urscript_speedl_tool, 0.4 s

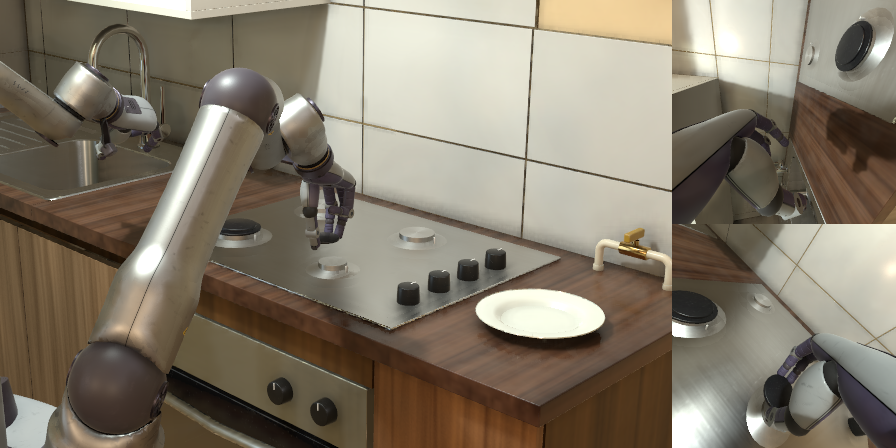R -18 597 1774, 1 100 2, 47 -2 88, 45, tips 17 19 137, 25 81 138, 5 80 137, -11 28 77. L -383 501 1984, -37 67 64, -81 11 -58, 42, tips 16 -7 137, 26 -94 138, 6 -36 98, -11 -31 88. Camera 654, 0 31 95, 100 0 0

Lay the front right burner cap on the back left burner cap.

speedl(in_tool([0.222, 0.059, -0.023, -0.11, 0.00, -0.21]), a=5) # right
rq_move(183) # right
set_thumb([0.000, 0.000, 0.000]) # right
set_index([0.000, 0.000, 0.000]) # right
set_middle([0.000, 0.000, 0.000]) # right
set_ring([0.000, 0.000, -0.011]) # right
speedl(in_tool([0.000, 0.000, 0.000, 0.00, 0.00, 0.00]), a=5) # left
rq_move(155) # left
set_thumb([0.000, 0.000, 0.000]) # left
set_index([0.000, 0.000, 0.000]) # left
set_middle([0.000, 0.000, 0.000]) # left
set_ring([0.000, 0.000, 0.000]) # left
